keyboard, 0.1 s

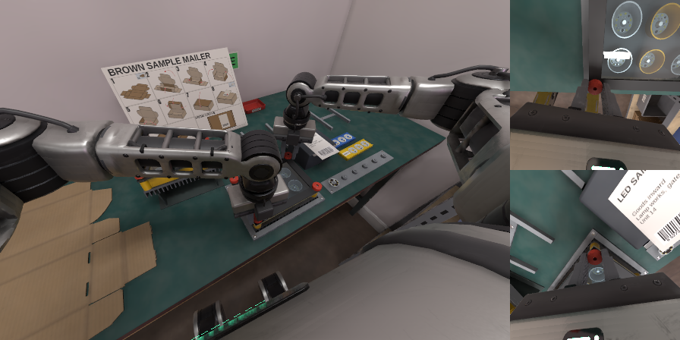R 108 391 395, 0 100 0, 98 0 -17, 24. L 6 390 180, 0 100 0, 95 0 31, 24. Base. Head -23 50. Camera 462, 0 77 64, 100 0 0

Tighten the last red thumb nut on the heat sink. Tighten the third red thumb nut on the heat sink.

R> e13 x6 L> e13 x6
